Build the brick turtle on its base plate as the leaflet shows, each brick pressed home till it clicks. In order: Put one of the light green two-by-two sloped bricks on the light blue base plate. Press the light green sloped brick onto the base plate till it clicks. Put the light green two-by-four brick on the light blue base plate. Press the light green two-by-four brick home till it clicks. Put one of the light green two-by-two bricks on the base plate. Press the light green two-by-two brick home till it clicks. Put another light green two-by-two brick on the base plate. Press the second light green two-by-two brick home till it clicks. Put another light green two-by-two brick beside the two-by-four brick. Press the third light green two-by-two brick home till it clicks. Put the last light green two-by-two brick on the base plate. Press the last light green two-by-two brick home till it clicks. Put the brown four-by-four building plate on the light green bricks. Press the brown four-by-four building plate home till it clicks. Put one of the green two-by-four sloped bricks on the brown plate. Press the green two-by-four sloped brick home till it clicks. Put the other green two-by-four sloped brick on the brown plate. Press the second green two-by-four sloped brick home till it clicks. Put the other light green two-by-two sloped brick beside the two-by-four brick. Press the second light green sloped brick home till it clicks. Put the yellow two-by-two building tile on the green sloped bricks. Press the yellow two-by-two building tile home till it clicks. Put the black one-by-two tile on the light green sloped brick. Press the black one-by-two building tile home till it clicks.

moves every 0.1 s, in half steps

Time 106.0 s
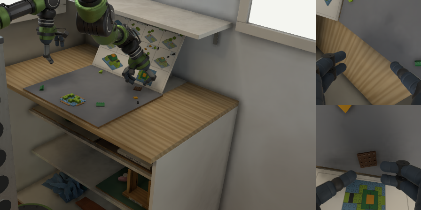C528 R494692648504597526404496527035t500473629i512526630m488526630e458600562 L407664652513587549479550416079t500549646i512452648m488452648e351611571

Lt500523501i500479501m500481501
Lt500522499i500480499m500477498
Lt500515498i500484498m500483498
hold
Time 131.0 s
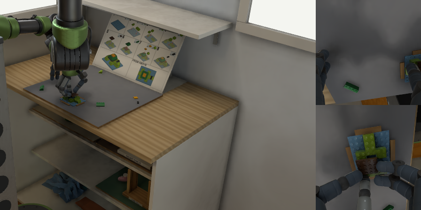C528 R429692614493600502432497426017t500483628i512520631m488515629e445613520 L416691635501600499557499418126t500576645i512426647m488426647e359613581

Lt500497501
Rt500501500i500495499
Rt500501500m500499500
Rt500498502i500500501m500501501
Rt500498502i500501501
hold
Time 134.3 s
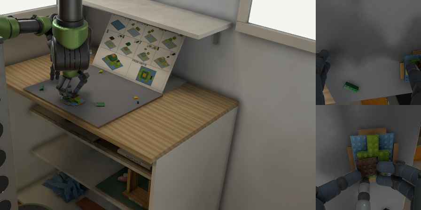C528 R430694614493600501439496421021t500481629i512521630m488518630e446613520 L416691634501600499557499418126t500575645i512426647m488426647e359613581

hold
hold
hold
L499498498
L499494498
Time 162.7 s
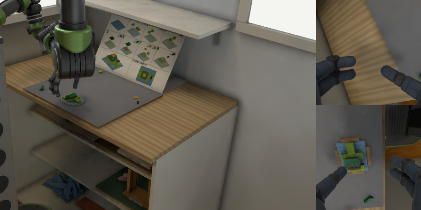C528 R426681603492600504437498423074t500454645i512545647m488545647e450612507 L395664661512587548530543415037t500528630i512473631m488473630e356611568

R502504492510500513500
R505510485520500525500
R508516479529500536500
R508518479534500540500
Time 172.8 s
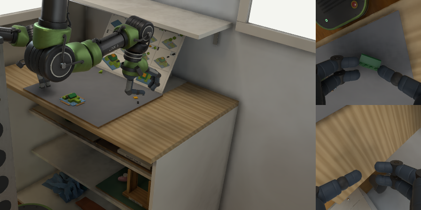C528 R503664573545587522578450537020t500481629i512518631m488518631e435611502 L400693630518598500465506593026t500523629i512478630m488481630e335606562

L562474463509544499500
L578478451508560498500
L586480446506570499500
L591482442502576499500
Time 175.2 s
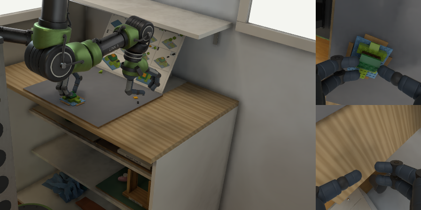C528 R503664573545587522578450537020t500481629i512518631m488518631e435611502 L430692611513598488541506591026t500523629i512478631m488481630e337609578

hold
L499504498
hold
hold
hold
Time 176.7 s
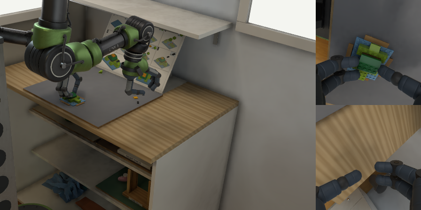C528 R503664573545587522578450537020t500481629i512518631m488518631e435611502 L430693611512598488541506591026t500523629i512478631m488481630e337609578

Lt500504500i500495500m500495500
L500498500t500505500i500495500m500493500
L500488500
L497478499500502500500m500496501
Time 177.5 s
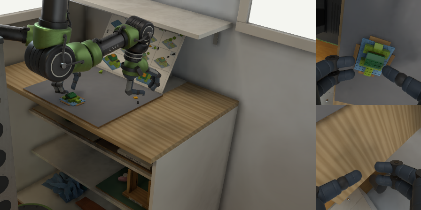C528 R503664573545587522578450537020t500481629i512518631m488518631e435611502 L427688610511599489546505589040t500529629i512472631m488472631e332608577

L442478458511542507500
L463488473
hold
hold
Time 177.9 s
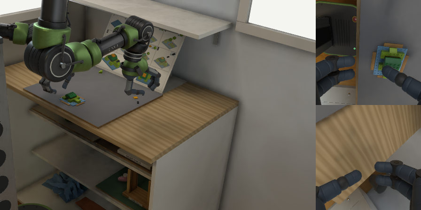C528 R503664573545587522578450537020t500481629i512518631m488518631e435611502 L419685604506600493563502578040t500529629i512472631m488472631e324605577

hold
hold
L501500497t500504500i500496500m500496500
Lt500512512i500487512m500487512
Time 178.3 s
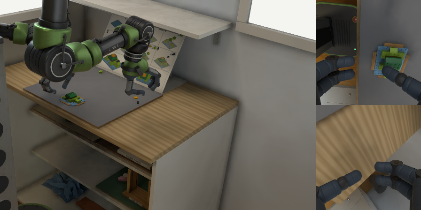C528 R503664573545587522578450537020t500481629i512518631m488518631e435611502 L419685604505600493564502577042t500530629i512471631m488471631e323604577

Lt500514516i500484516m500484516
hold
L499504498t500506506m500495505
L499508498
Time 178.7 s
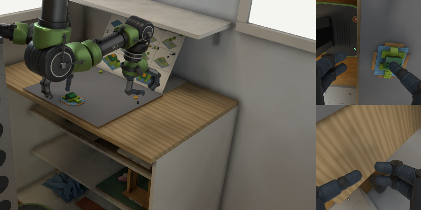C528 R503664573545587522578450537020t500481629i512518631m488518631e435611502 L419685603505600493564502577071t500544644i512455646m488455646e324604578

L499514498
L500518500
L500524500
L500526500
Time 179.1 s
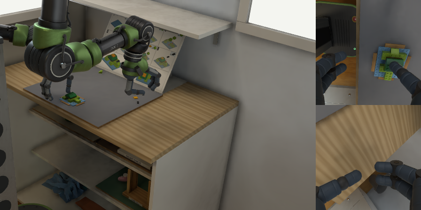C528 R503664573545587522578450537020t500481629i512518631m488518631e435611502 L419687603506600493564502577073t500545645i512455647m488455646e324605578

L499532498
L498536497t500503501
L496536498
Lt500504501
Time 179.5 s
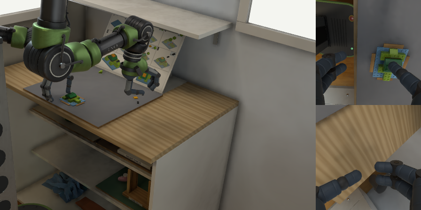C528 R503664572545586522578450537020t500481629i512518631m488518631e435611502 L419688604509600495563498577071t500543644i512455647m488455646e323604578

Lt500505502
L497528495t500506502
L497520495t500507502
L497510495
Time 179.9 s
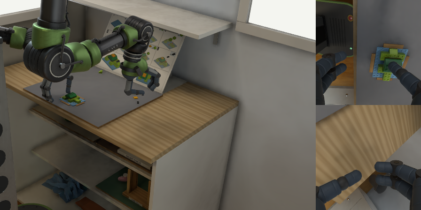C528 R503664572545586522578450537020t500481629i512518631m488518631e435611502 L419688604510599497563497577071t500543644i512455647m488455646e323604579

L498500497t500507502
L499490498t500507502
L501482502
L505474504t500505501
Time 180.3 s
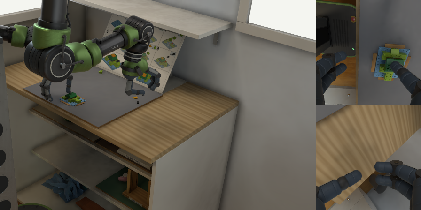C528 R503664573545587522578450537020t500481629i512518631m488518631e435611502 L419687603507600494563500577076t500548647i512455647m488455646e323605578

L511468510
L513468513498500501500t500502500
L510476513t500497499
Lt500495499
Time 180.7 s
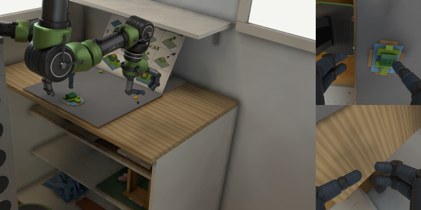C528 R503664573545587522578450537020t500481629i512518631m488518631e435611502 L420682605506600493563502577078t500550647i512455647m488455646e325605577

L502494503t500496499
hold
hold
hold
L509498523505494490500t500493492i500508490m500509490
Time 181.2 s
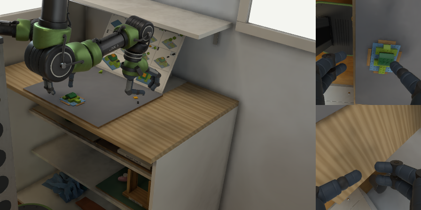C528 R503664573545587522578450537020t500481629i512518631m488518631e435611502 L421681606506600493563502577074t500546646i512455647m488455646e325605576

L519496547511486479500t500489486i500512485m500512485
L530498577520472464500t500488485i500511486m500512486
L539502600527462456500t500489490i500510492m500510492
L545508617531452451500t500489496i500510497m500511498
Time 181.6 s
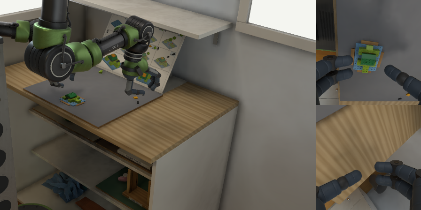C528 R503664573545587522578450537020t500481629i512518631m488518631e435611502 L425681615520598502553487584045t500532631i512470632m488470631e326605573

L553510629530448454500t500490499i500510499m500512500
L558514638523444460500t500495500i500505500m500505500
L564514644515442470500t500495500i500505500m500505500
L565516650498442480500t500498499i500502499m500502499
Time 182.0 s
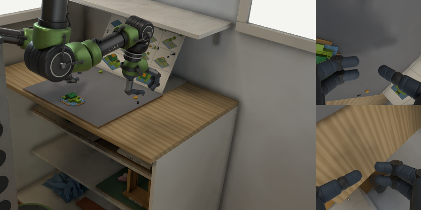C528 R503664573545587522578450537020t500481629i512518631m488518631e435611502 L434683636537590522523468592027t500523630i512478631m488479631e336608573

L566516652481444488500t500493497i500505498m500506498
L563518654463448492500t500498499i500502499m500502499
L562518652448454494500t500494497i500505498m500504498
L560520649437460492500t500500501i500500501m500500501
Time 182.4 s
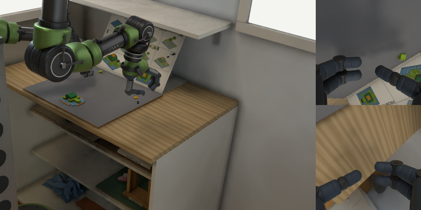C528 R503664573545587522578450537020t500481629i512518631m488518631e435611502 L444686659536591519494481598018t500518628i512482629m488483629e358613583

L557520641433466489500t500501502m500498501
L548520623442474489500
L537518597457482491500
L523512561475490494500
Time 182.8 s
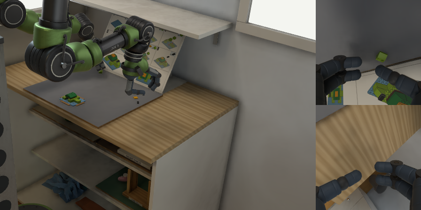C528 R503664573545587522578450537020t500481629i512518631m488518631e435611502 L452690679540592495479514597020t500519629i512482630m488482630e378610604

hold
hold
hold
hold
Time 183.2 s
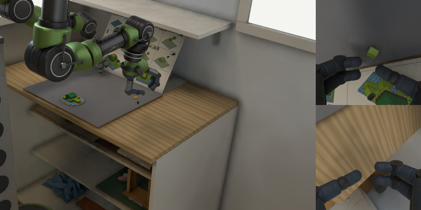C528 R503664573545587522578450537020t500481629i512518631m488518631e435611502 L454691683541591492477519595020t500519630i512482630m488482630e382608609

hold
hold
hold
hold
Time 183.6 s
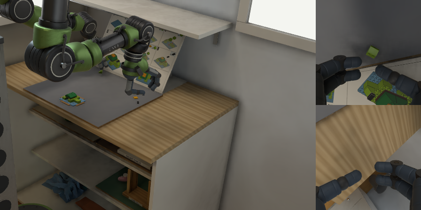C528 R503664573545587522578450537020t500481629i512518631m488518631e435611502 L454691683541591492477519595020t500519630i512482630m488482630e382608609

hold
L499498498
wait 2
L498504497
L495510496499500498500
L494518494
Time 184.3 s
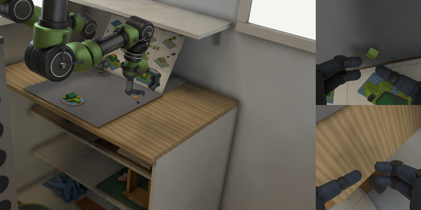C528 R503664573545587522578450537020t500481629i512518631m488518631e435611502 L454692682542591492477519595020t500519630i512482630m488482630e382608609

L495522496
L498524497
L499522498
L499516498
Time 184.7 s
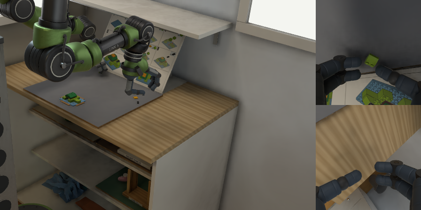C528 R503664573545587522578450537020t500481629i512518631m488518631e435611502 L453695682542590491477520595020t500519630i512482630m488482630e382607610

hold
L499504498
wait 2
Lt500502501
Lt500497501i500504500m500504500
Lt500496501i500505500m500505500
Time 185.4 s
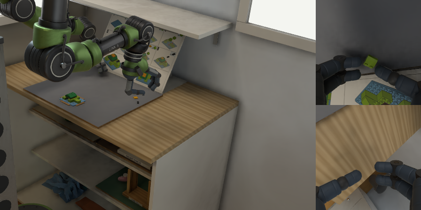C528 R503664573545587522578450537020t500481629i512518631m488518631e435611502 L453696682542590492477519595018t500518629i512482630m488482630e383607610

Li500505500
Lt500496500i500505500m500505500
Lt500499500i500501500m500501500
Lt500499499i500501499m500500499
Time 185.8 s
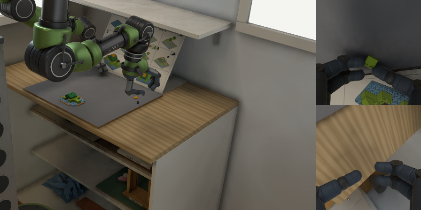C528 R503664573545587522578450537020t500481629i512518631m488518631e435611502 L453696682542590492477520595009t500514629i512486631m488488630e383607610

L498500497
L498494497t500497499i500503499m500502500
L498484497t500498500m500501500
L499476498
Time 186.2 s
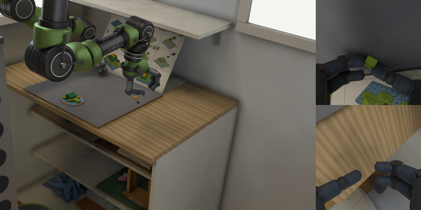C528 R503664573545587522578450537020t500481629i512518631m488518631e435611502 L453696682542590491477520595009t500513629i512486631m488488630e383607610

L497470495
L481472476
L465478458
L465486458
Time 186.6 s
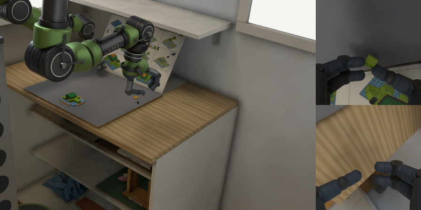C528 R503664573545587522578450537020t500481629i512518631m488518631e435611502 L452692681542590491477520595009t500513629i512486631m488488630e379609606

L476492472
hold
hold
hold
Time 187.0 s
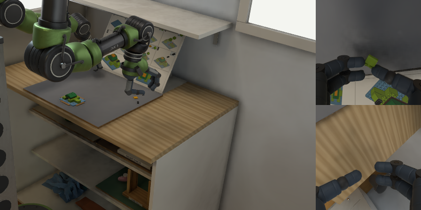C528 R503664573545587522578450537020t500481629i512518631m488518631e435611502 L449691676542590491477520595009t500513629i512486631m488488630e376610602

hold
L499496498
R498488497e500490500 L498488497e500490500
R498472497e501474502 L498472497e500472500
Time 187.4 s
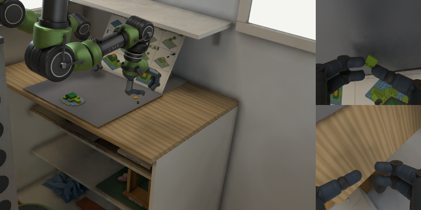C528 R503664573545587522578450537020t500481629i512518631m488518631e435611502 L449691676542590491477520595009t500513629i512486631m488488630e376610602

R499452498e501456502 L499452498e500456500
R499438498e501446502 L499438498e500446500
R499434498e501442502 L499434498e500442500
R499440498e501442502 L499440498e501440502
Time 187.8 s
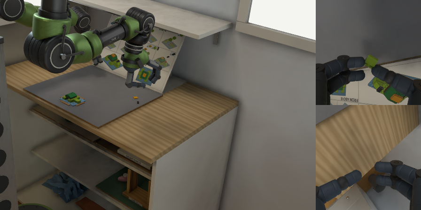C528 R503656573545587522578450537020t500481629i512518631m488518631e435604502 L449683676542590491477520595009t500513629i512486631m488488630e375603602

R499456498e501448502 L499454498e502446503
hold
hold
hold
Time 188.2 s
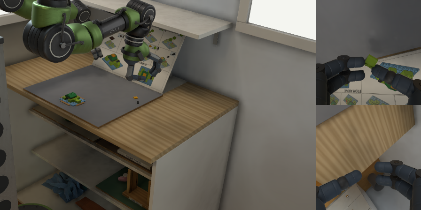C528 R503651573545587522578450537020t500481629i512518631m488518631e435597502 L449677676542590491477520595009t500513629i512486631m488488630e376596602

hold
L496496481500488504500
L492498463501474509500
L489500443504456514500
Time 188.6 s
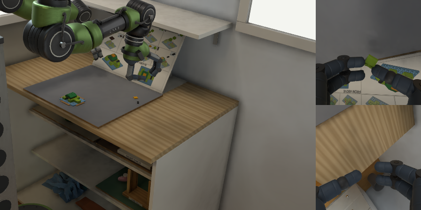C528 R503651573545587522578450537020t500481629i512518631m488518631e435597502 L448677675541591493473520594009t500513629i512486631m488488630e375597601

L486502434505442516500
R499498498 L486504431504430514500
L486504431502424511500
L486506431500422504500
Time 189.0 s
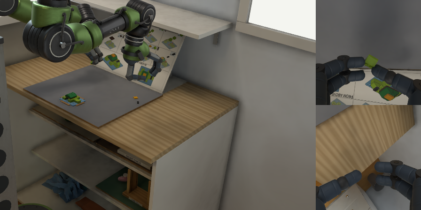C528 R503651573545587522578450537020t500481629i512518631m488518631e435597502 L446678663533594509438515577009t500513629i512486631m488488630e373598595

L485506432497422499500
L485508432494422494500m500501500
L485508432492424491500t500498499i500503498
L485508432488424488500
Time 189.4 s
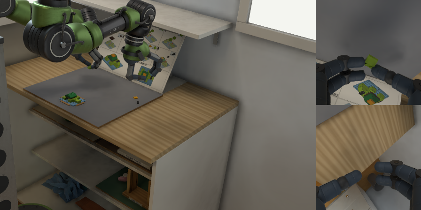C528 R503651573545587522578450537020t500481629i512518631m488518631e435597502 L444679655530594518415517550008t500513629i512486631m488489630e372598592

L485508432486424488500
L485508432483426487500
L485508432481426488500i500502499
L486510434479426489500
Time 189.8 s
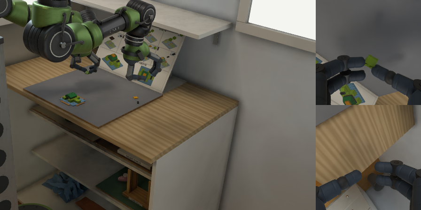C528 R503651573545587522578450537020t500481629i512518631m488518631e435597502 L442681643528593523404527506008t500513629i512486630m488489630e371598590

L486510434479426492500
L486510434479424496500
L485510432481424500500i500503499
L485510432483424503500
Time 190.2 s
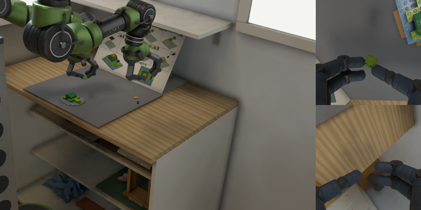C528 R503651573545587522578450537020t500481629i512518631m488518631e435597502 L440683633521595523410528465008t500513629i512486631m488489630e370599590

L486510434486424508500
L487510433491426512500
L488510435494426518500
L488510435502426522500
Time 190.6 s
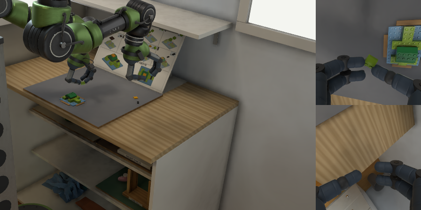C528 R503651573545587522578450537020t500481629i512518631m488518631e435597502 L437684623505597524430520432008t500513629i512486631m488489630e372598590

L488512435507426526500
L488512435513430529500
L487514433516434530500
L489514436517444525500
